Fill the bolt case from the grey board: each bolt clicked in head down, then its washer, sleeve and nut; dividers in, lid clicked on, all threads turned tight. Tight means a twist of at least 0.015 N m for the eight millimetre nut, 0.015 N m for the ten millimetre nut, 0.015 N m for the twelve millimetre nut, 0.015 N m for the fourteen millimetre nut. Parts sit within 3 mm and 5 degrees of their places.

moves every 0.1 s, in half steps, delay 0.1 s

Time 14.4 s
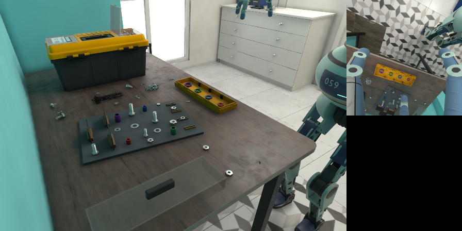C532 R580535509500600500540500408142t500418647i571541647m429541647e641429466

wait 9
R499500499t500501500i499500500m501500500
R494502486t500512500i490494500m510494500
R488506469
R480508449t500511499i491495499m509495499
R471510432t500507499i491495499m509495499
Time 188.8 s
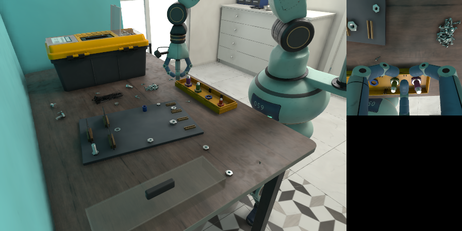C532 R500592469500600500497500600023t500481632i517510633m483510632e563470465

R443504413499472501500
R444508417497474500500
R453514425499478499500
R463524441500480500500
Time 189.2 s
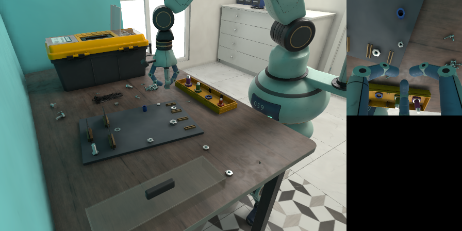C532 R489594453500600500480500598023t500481632i517510633m483510632e557474460

R473530456499484501500
R486530477499488501500
R496524493499492501500
R499514499
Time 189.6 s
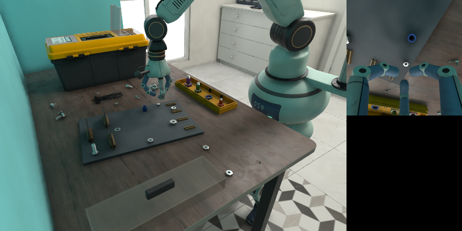C532 R484600445500600500469500595023t500481632i517510633m483510632e550481456

hold
hold
hold
R497510503500504500500
R496522504501506499500
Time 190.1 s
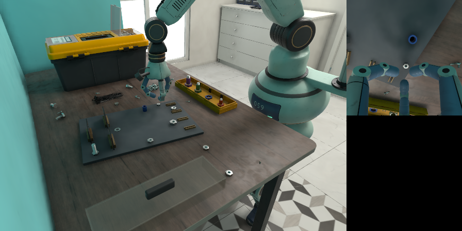C532 R484601445500600500468500595023t500481632i517510633m483510632e549482456

R496530504
R496532501
R499528501
R500518500
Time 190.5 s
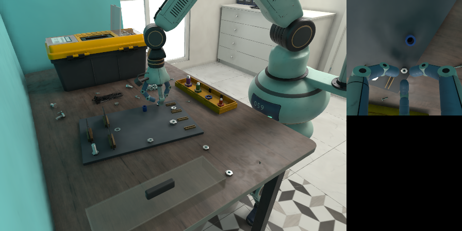C532 R483607446500600500470500596023t500481632i517510633m483510632e545486455

R501510499
hold
R500500500
hold
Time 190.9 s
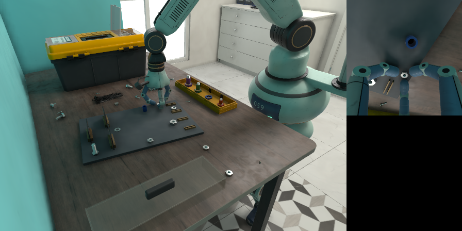C532 R483609446500600500470500596023t500481632i517510633m483510632e545486455

Rt500505500i496498500m504498500
hold
Ri496498500m504498500
Rt500504500i495497500m504497500
Rm504497500
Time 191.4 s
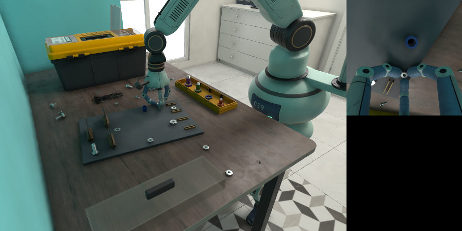C532 R483609446500600500470500596014t500485632i513508633m487508632e545486455

Rt500504501i495497500m504497500
Rt500499500i499500499m501500499
Rt500501498i497498497m503499497
Rt500502497i495497496m505498496
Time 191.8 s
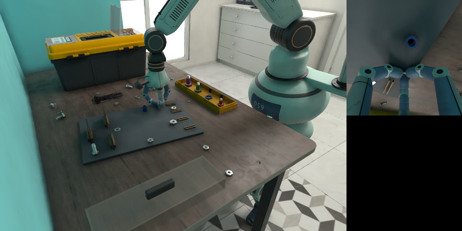C532 R483609446500600500470500596009t500487632i510506633m489506632e545486455

Rm504498497
Rt500503499
Rm504497498
hold
R500500500t500503498
R500490500
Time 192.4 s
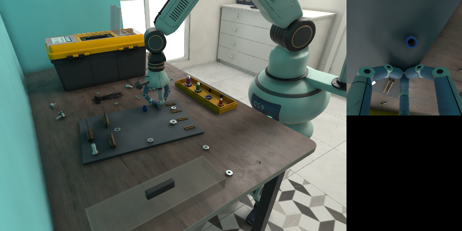C532 R483609446500600500470500596008t500488632i510506632m490506632e545486455

R500476500
R500456500500496500500
R504440501500488500500
R524440501500478500500
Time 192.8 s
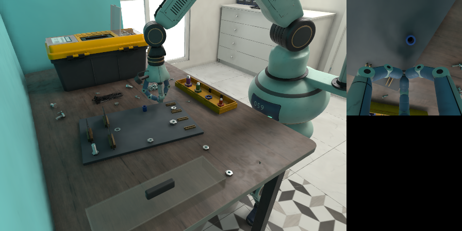C532 R484600446500600500466500594008t500488632i510506632m490506632e549482456

R548452500500468500500
R565468499500464500500
R572482501500464500500
R578492501499464499500
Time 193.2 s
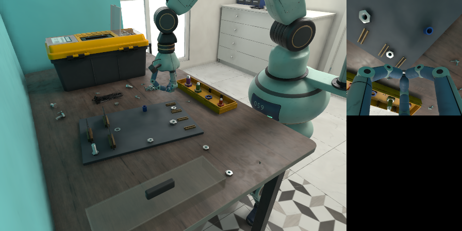C532 R494593446499600500447499585008t500488632i510506632m490506632e558474457

R578496501500464497500
R578498501501466499500
R576500502500466500500
R578500501500464500500
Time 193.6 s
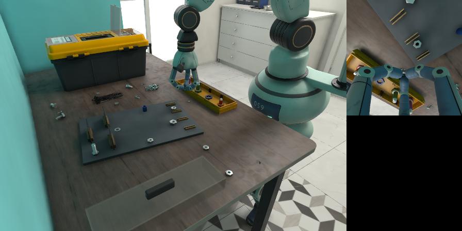C532 R511592446499600500426499567008t500488632i510506632m490506632e569467458

R576500499501464499500
R576502499500464497500i496497497m504496497
R576504502499466499500
R576508502500466500500
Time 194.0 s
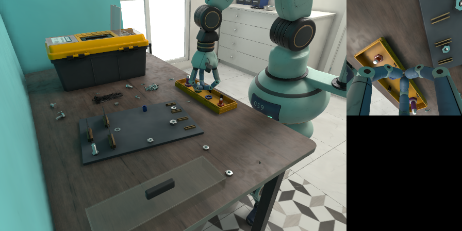C532 R530593446499600500409499542008t500487632i510505632m490505632e582461460

R572514501500466500500
R558522501500474497500
R544528501500484497500
R523526500500492500500
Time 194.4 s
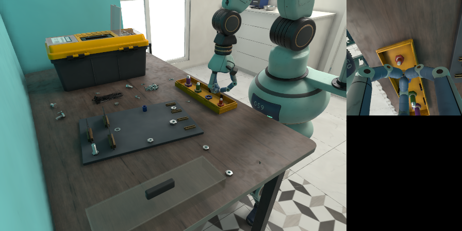C532 R543597446499600500403499524008t500487632i510505632m490505632e585460460

R508522500
R503514500
hold
hold
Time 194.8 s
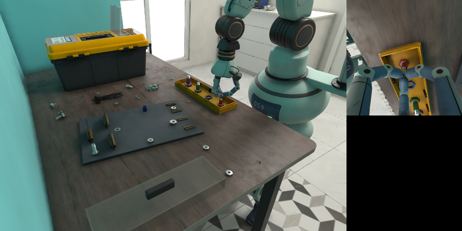C532 R544600446499600500403499522008t500487632i510505632m490505632e583461459

hold
R497504500
R499508499501500499500
R499508499
R500506500
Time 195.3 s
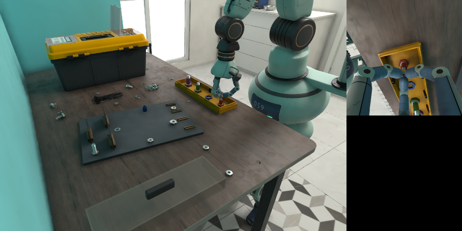C532 R544602446500600500403500522008t500487632i510505632m490505632e581461458

R500504500
R500504500
hold
hold
R500504500500544500500t500506497i495496497m504497497
